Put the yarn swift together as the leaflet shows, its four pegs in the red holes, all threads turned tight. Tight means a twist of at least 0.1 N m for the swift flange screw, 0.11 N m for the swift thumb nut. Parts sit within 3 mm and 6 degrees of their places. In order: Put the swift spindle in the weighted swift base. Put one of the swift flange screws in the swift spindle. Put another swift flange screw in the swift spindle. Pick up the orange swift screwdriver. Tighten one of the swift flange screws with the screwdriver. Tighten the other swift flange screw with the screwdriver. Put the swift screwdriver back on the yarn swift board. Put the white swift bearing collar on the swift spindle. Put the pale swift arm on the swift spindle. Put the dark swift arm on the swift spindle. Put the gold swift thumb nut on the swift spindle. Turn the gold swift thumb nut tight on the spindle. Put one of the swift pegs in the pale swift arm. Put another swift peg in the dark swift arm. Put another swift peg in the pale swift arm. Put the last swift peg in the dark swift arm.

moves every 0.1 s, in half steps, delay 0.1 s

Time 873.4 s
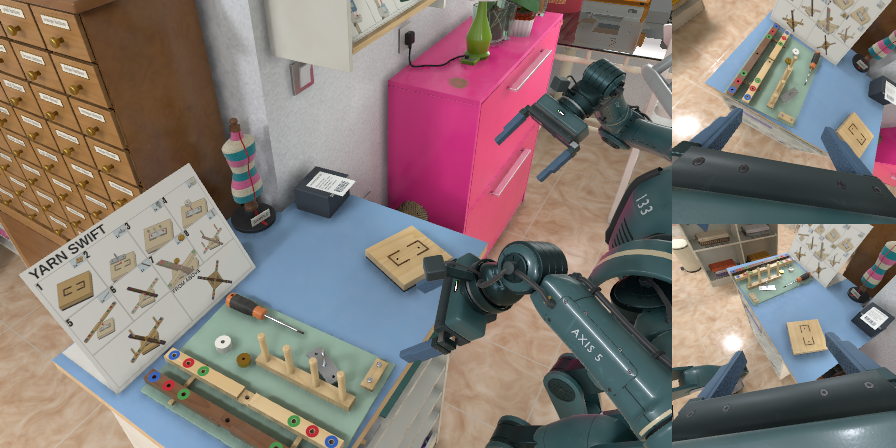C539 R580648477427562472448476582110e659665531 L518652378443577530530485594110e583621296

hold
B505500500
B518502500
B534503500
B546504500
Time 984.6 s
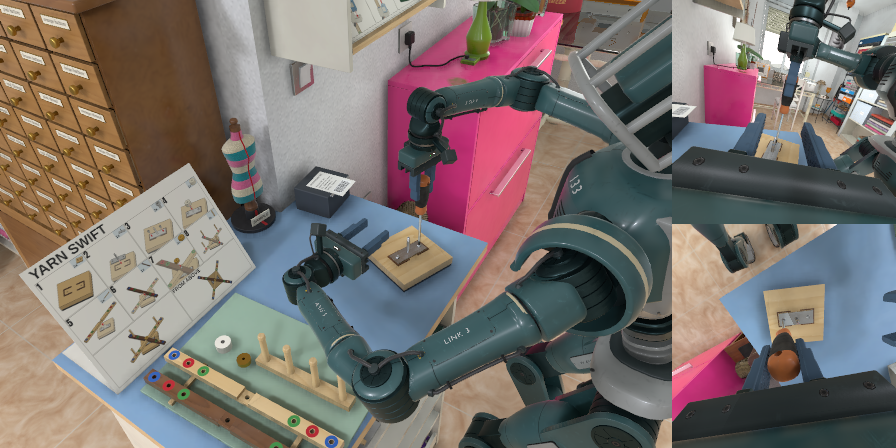C539 R534676489500600499419499442033e597636530 L509679465571498570570500429050e506668362

R501504502500612497500
R503504500499612498500
R503504500499612498500
R502504499500612497500
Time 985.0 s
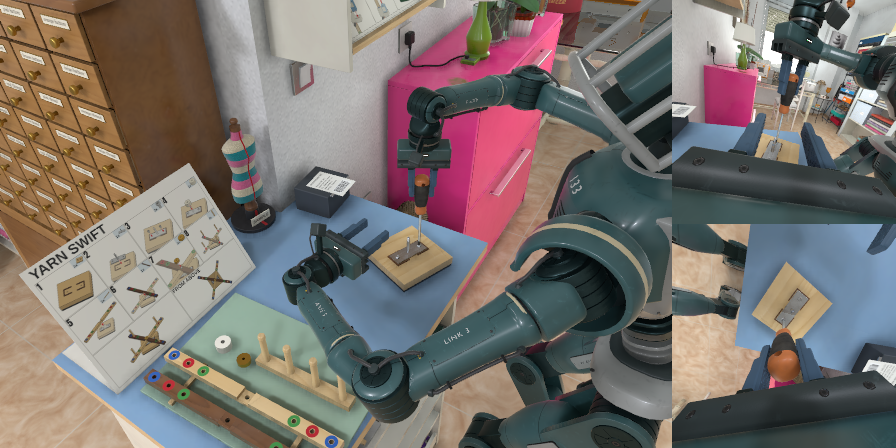C539 R534676490499600499402499519033e597635530 L509679465571498570570500429050e506668362

R502506499500612497500
R502506499499612498500
R503506500499610498500
R502506499499612498500
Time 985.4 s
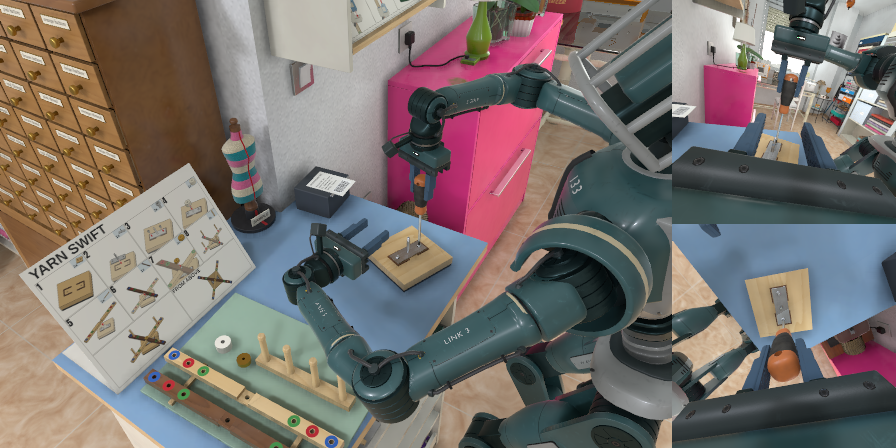C539 R534677490499600499456500590033e597634530 L509679465571498570570500429050e506668362

R502506499499612498500
R502506499499612498500
R502506499499612498500
R502506499499612498500
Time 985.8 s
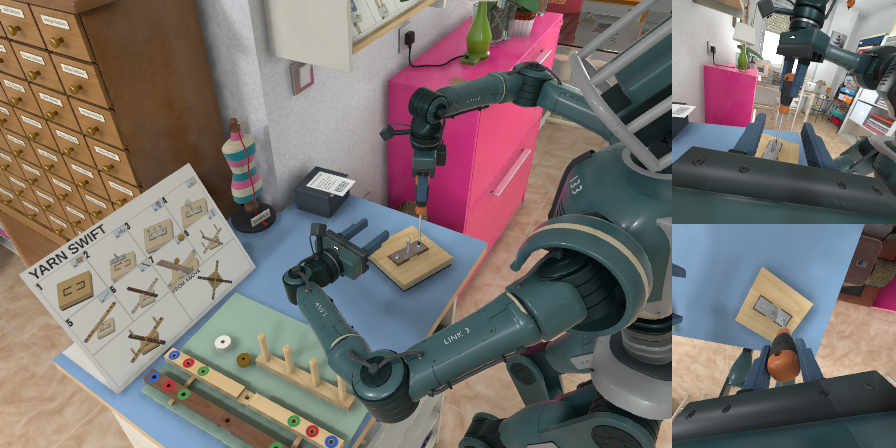C539 R534677490499600500526500597033e597633530 L509679465571498570570500429050e506668362

R500506497499612498500
R500506497499612498500
R500506497499612498500
R500506497497612500500e504488502
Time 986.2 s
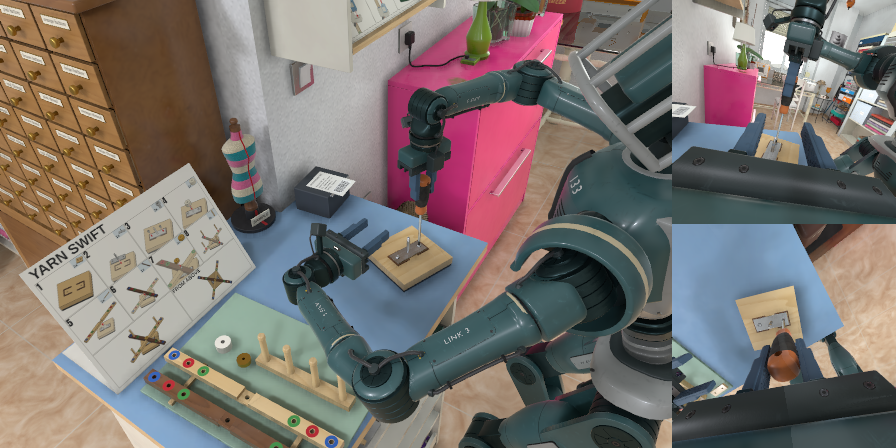C539 R535677489500600501588500547033e597632530 L509679465571498570570500429050e506668362

R500506497497610500500
R499506498499612498500
R499506498499614498500
R499504498500604500500
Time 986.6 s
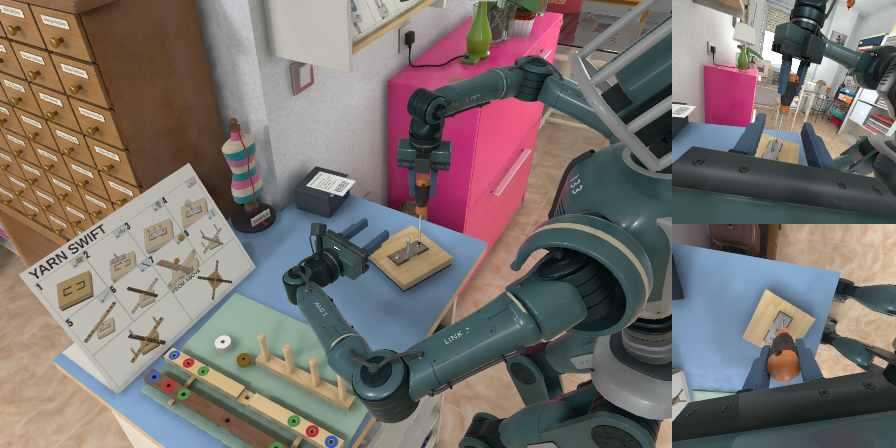C539 R534677489500600500591500459033e597629530 L509679465571498570570500429050e506668362

R500496500500566500500
R500488500498520501500
R500488500498460501500
R502494499500414500500
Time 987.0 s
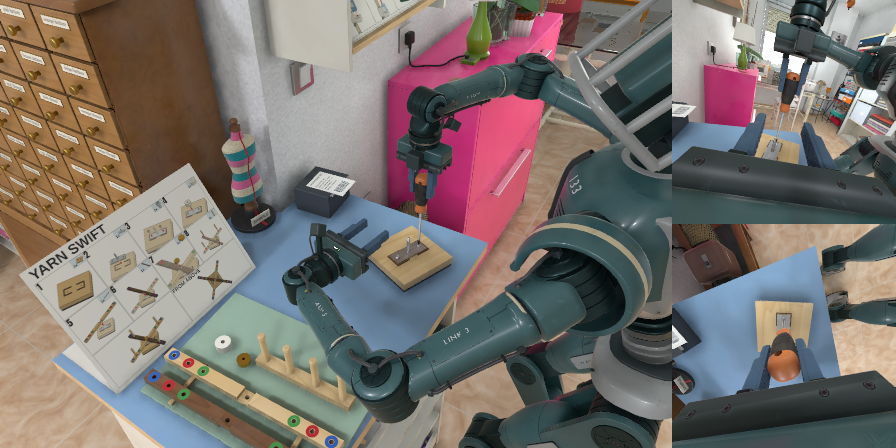C539 R534675489500600500579500438033e598628530 L509679465571498570570500429050e506668362

R500498500500392500500
R500500500500390500500
R500500500501390502500
R500500500501390502500
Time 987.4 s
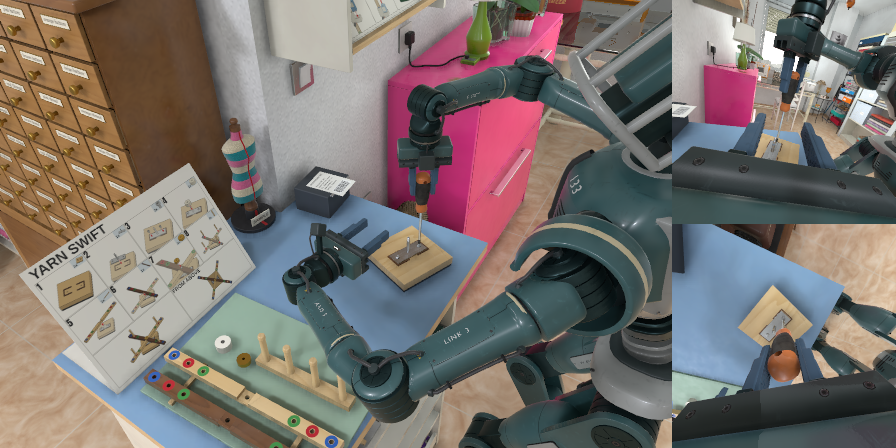C539 R535675489500600500598500522033e597630530 L509679465571498570570500429050e506668362

R500500500500390500500
R501500502500388500500
R498498501498388501500
R498498501498390501500
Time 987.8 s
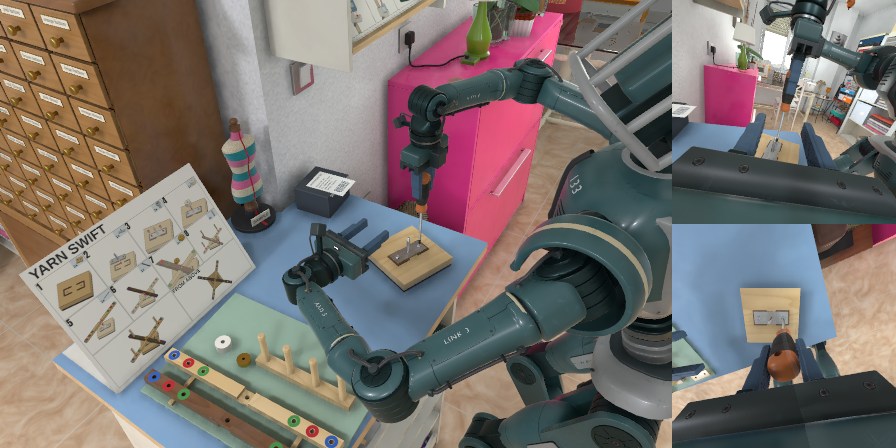C539 R535675489500600499551501586033e597631530 L509679465571498570570500429050e506668362

R500500500500390500500
R500500500500390500500
R500500500498390501500
R500500500498388501500
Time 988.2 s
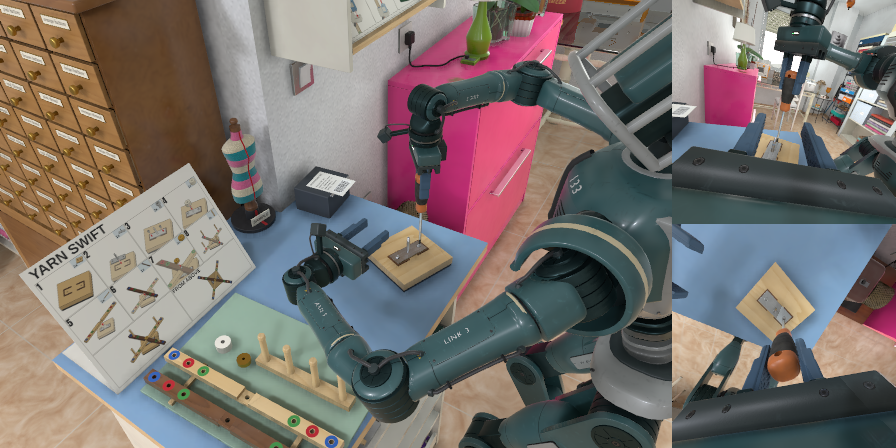C539 R534675489500600499473501596033e597633530 L509679465571498570570500429050e506668362

R500500500501390502500
R499500498501390502500
R499500498500390500500
R500500500500388500500
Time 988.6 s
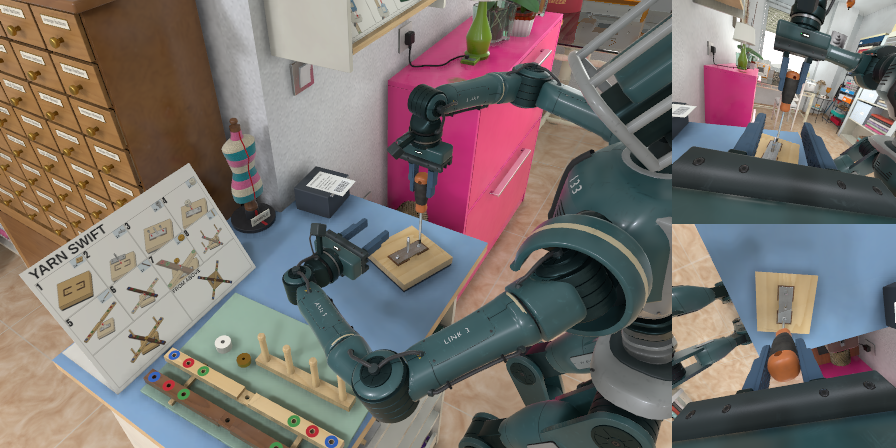C539 R534675489500600499416500555033e597634530 L509679465571498570570500429050e506668362

R500498500500390500500
R500498500500390500500
R499500498500388500500
R499500498498388501500
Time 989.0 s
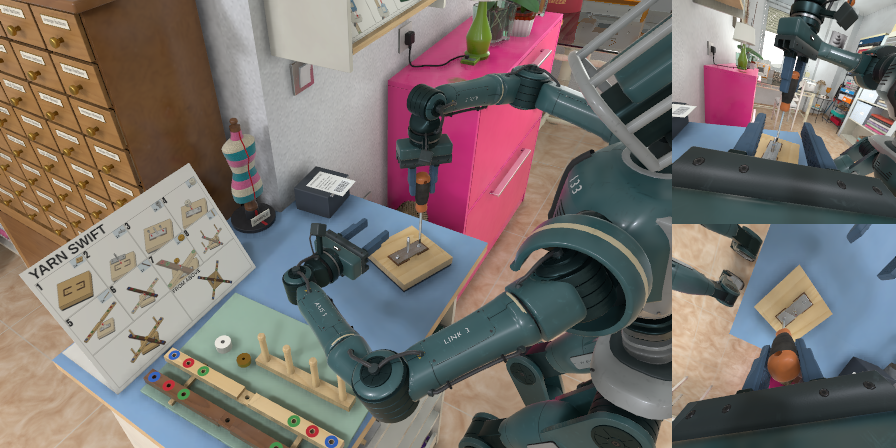C539 R534675489500600499406500467033e596635530 L509679465571498570570500429050e506668362

R500500500498388501500
R501500502500396500500
R500500500500436500500
R499500498500476500500
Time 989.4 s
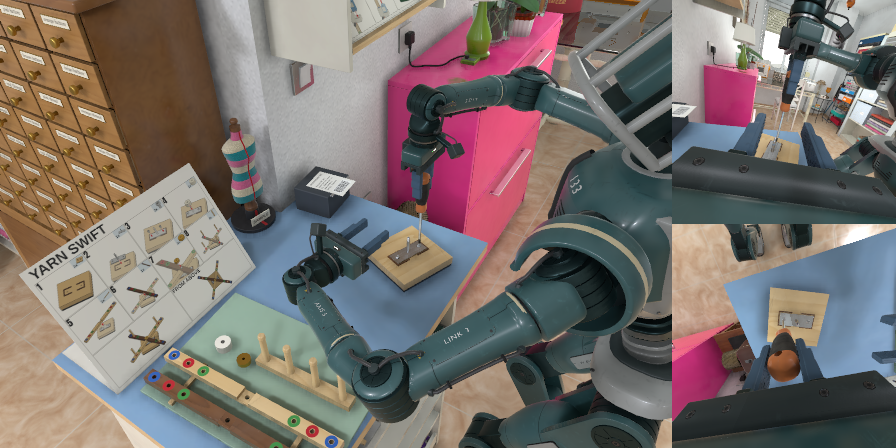C539 R534675489500600499448499415033e596635530 L509679465571498570570500429050e506668362

hold
hold
R501508502
R501514502500506500500
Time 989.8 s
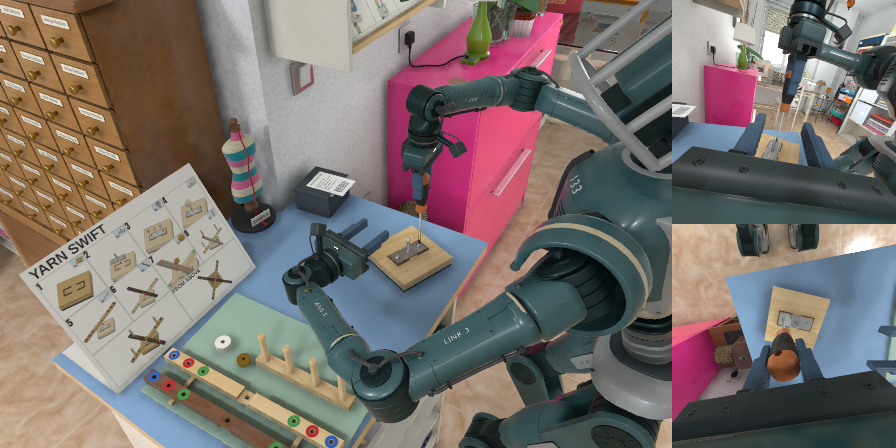C539 R534675489500600499449499414033e596635530 L509679465571498570570500429050e506668362

R501512502500544500500
R501506502502584499500
R500504500502602499500
R501504502502606499500
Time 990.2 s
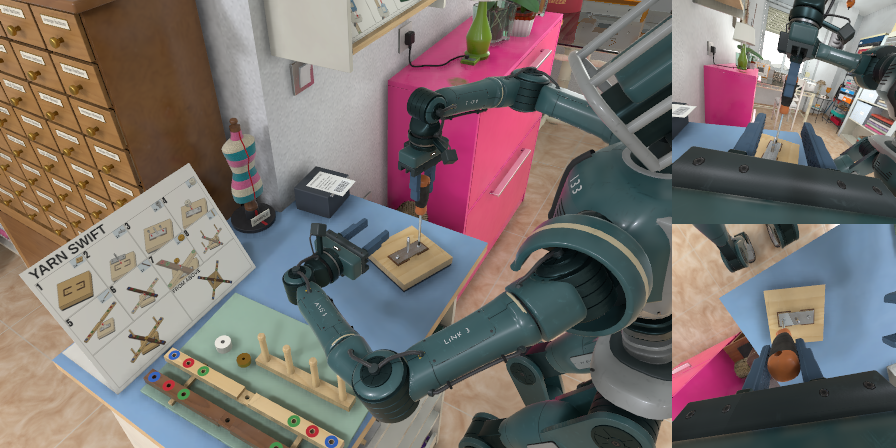C539 R534677489500600499415499448033e597636530 L509679465571498570570500429050e506668362

R503504500502608499500
R503504500500608500500
R503504500499606498500
R501504502499608498500
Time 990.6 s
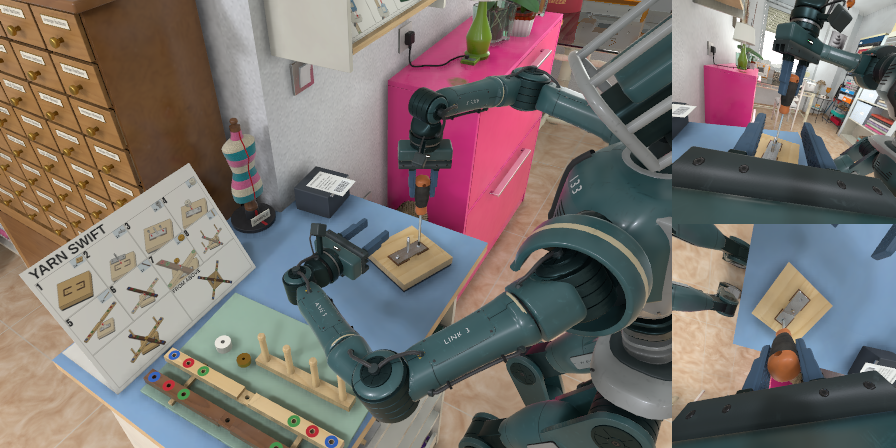C539 R534677489498600499403499524033e597636531 L509679465571498570570500429050e506668362

R502504499500608497500
R502504499500606497500
R502504499499608498500
R502506499499608498500
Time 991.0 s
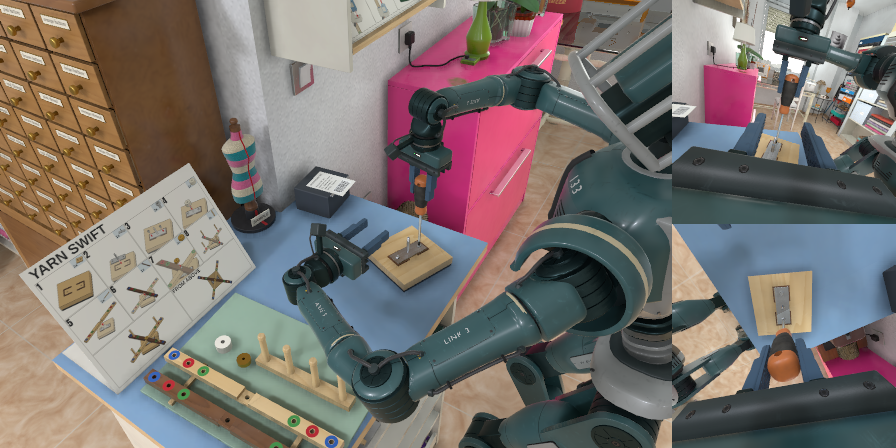C539 R534677489499600500448499585033e597635530 L509679465571498570570500429050e506668362

R502506499499608498500
R502506499499608498500
R502506499499608498500
R502506499499604498500
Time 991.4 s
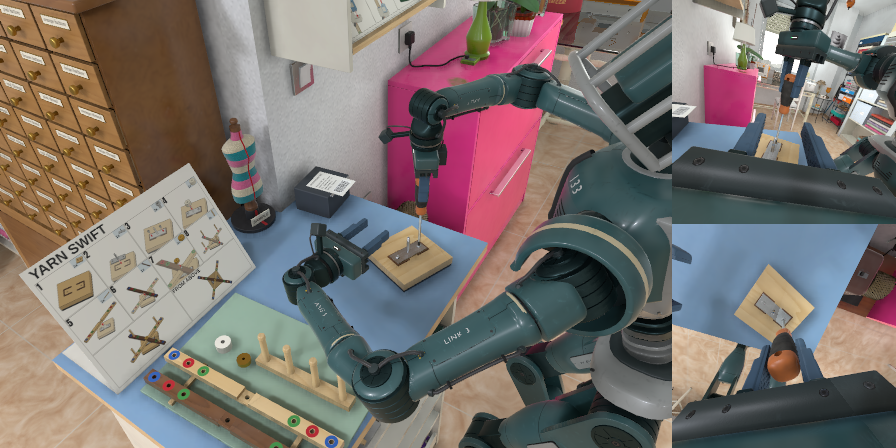C539 R535677489499600501514500599033e597634530 L509679465571498570570500429050e506668362

R500506497499584498500
R500506497499562498500
R502506499499550498500
R500506500499546498500
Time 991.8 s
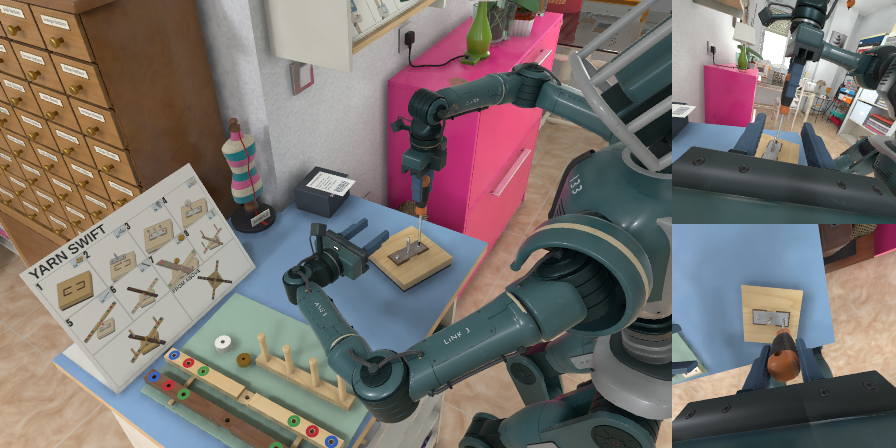C539 R535677489499600501565500576033e597633530 L509679465571498570570500429050e506668362

R500506500499546498500
R500506497499544498500
R502506499500534500500
R502506499500524500500
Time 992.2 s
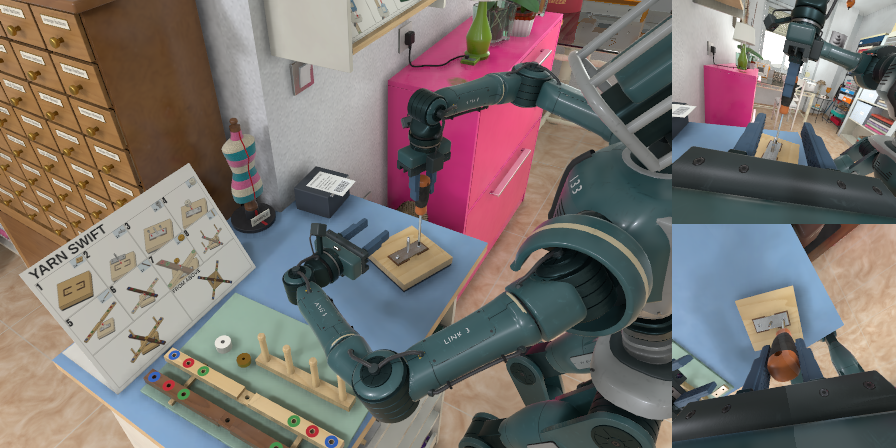C539 R535677489500600501586500551033e597633530 L509679465571498570570500429050e506668362

R498500501500494500500
hold
hold
hold
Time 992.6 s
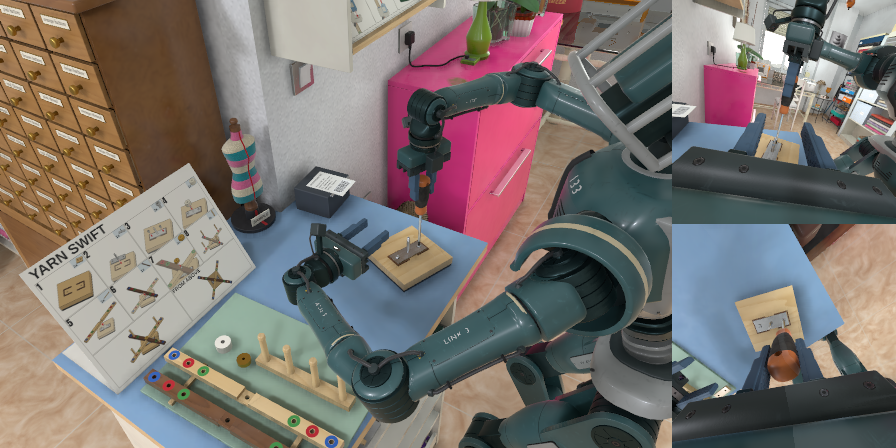C539 R534677489500600501585500553033e597633530 L509679465571498570570500429050e506668362

hold
R500494500500486500500
R500488500500474500500
R500480500500480500500
R500476500500492500500
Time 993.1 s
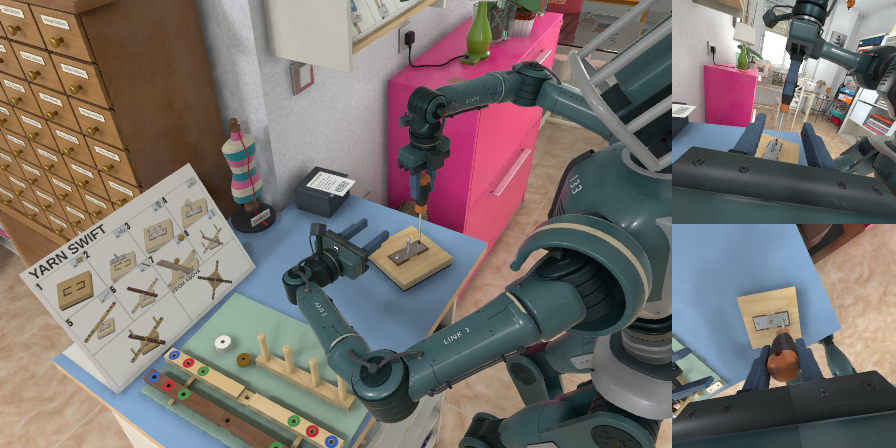C539 R534675489500600501578499563033e597632530 L509679465571498570570500429050e506668362

R499476498500494503500
R499476498500488506500
R499468498501478510500
R496460498500470516500
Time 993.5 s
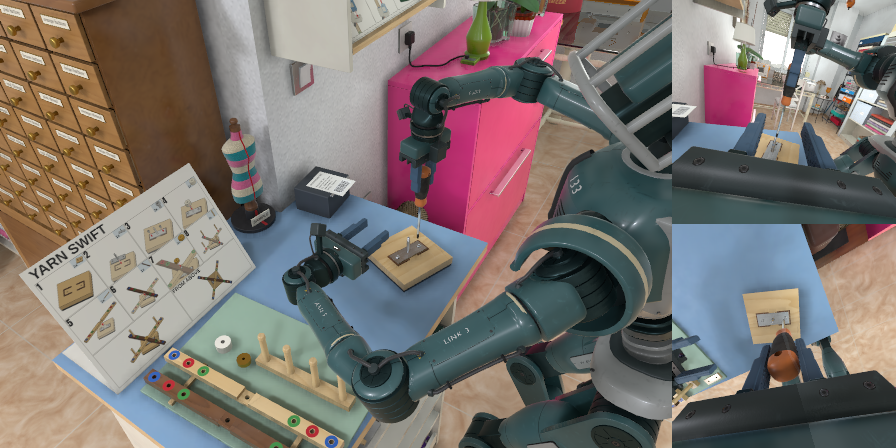C539 R534670489497600501573502568033e597630530 L509679465571498570570500429050e506668362

R495456497500468518500
R495458494502466517500
R493458492502466517500
R492460491500466516500
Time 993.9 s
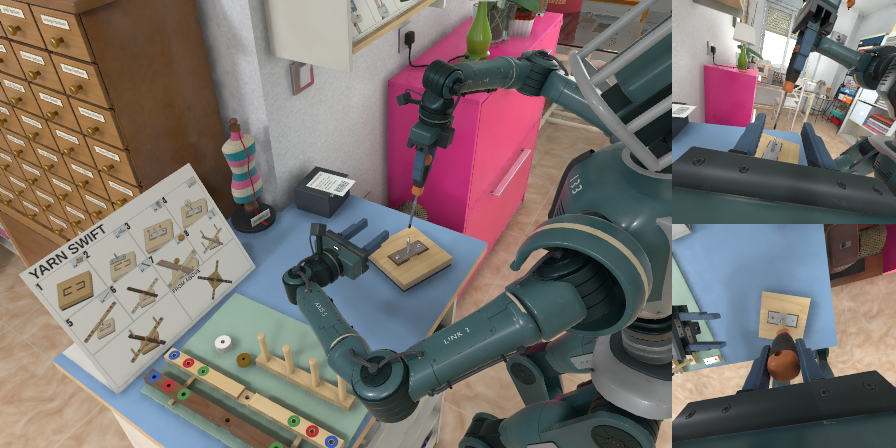C539 R533660488482598499551510586033e601626532 L509679465571498570570500429050e506668362

R494462490500466516500
R494464487502464517500
R493466482500466518500
R492472478499466517500
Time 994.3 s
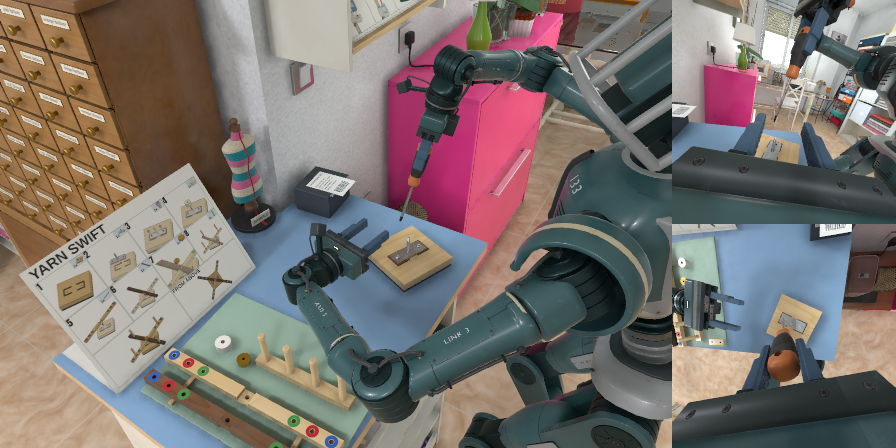C539 R532653486473596495529513595033e602625533 L509679465571498570570500429050e506668362

R491482471500466516500
R490494467502466517500
R490508467500466518500
R492520472500464518500
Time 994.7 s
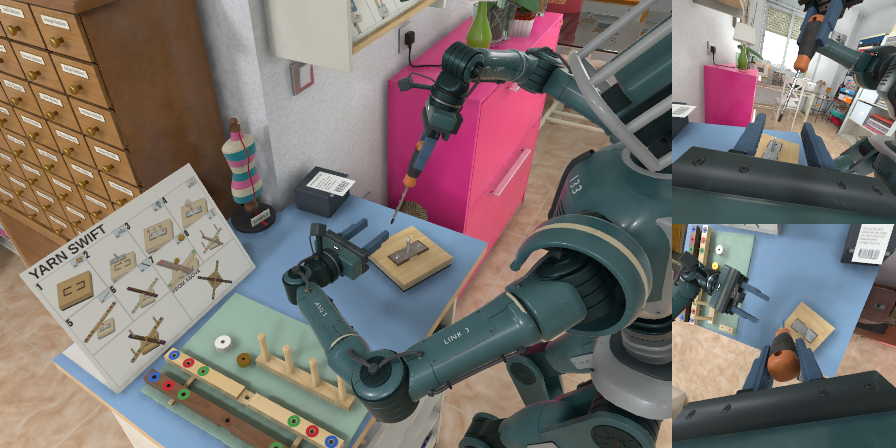C539 R529650479462591486499515599033e602628533 L509679465571498570570500429050e506668362

R493528480500466516500
R493530482500466516500
R496532483500466518500
R495534485500466518500 L499498498
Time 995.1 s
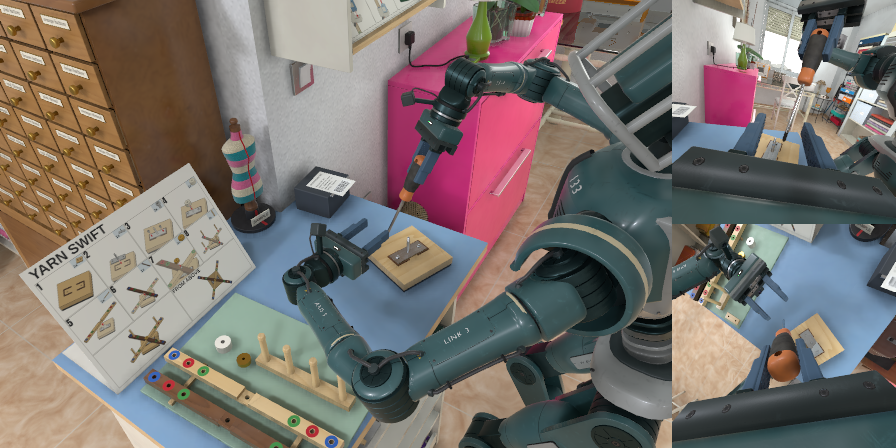C539 R528657474455586476472512595033e604635536 L509679465571498570570500429050e506668362

R497536487500466516500 L501488492
R498538489500464516500 L502478480
R498538491502466517500 L514476464
R499540493500466518500 L530478456
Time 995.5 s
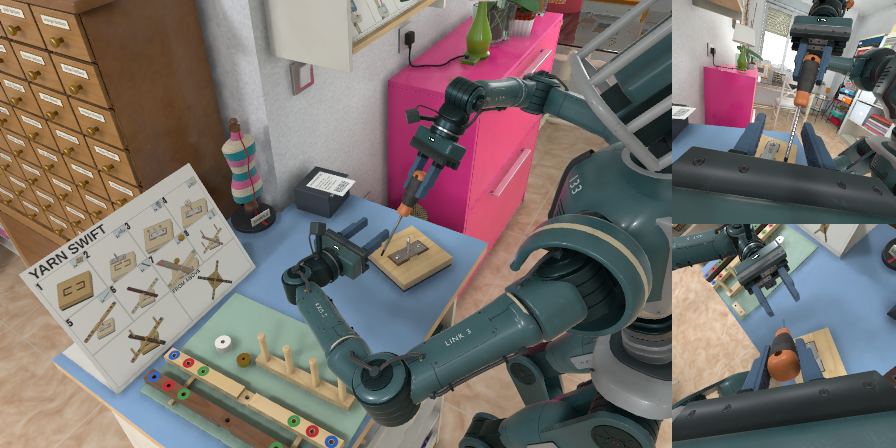C539 R527665472453581465447506585033e607645538 L510675461571498570570500429050e507666357

R501538492500470516500 L541490481
R500534494500474513500 L546504513
R500524497501480510500 L538510526
R500516500500488506500 L523506517
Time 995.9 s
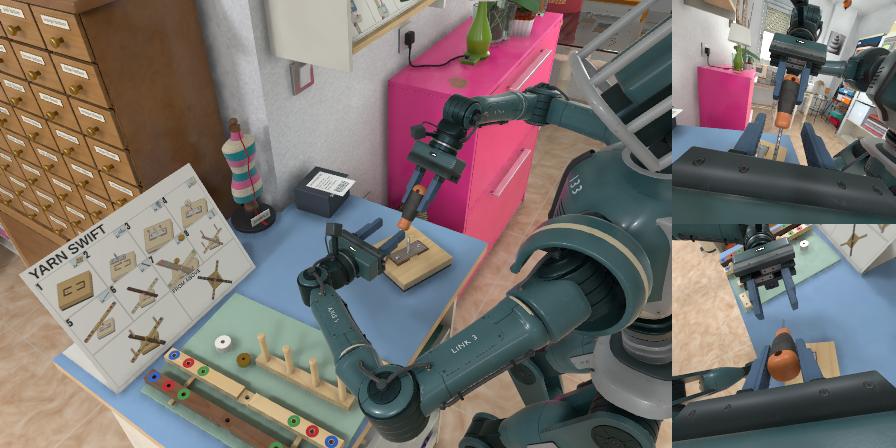C539 R527672471453576456432500573033e610652539 L519675461571498570570500429050e508666354

L512502508
hold
hold
hold
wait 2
